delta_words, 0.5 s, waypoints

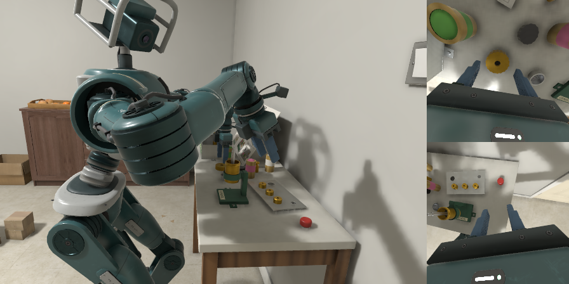R 144 193 614, 44 87 24, 46 1 -89, 40. L 56 374 1107, -1 100 -1, 27 -1 -96, 74. Base. Camera 1208, 1 26 96, 100 -4 0

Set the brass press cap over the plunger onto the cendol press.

R right 0 L right 1 down 40 away 1 tipaway 0 B500500500
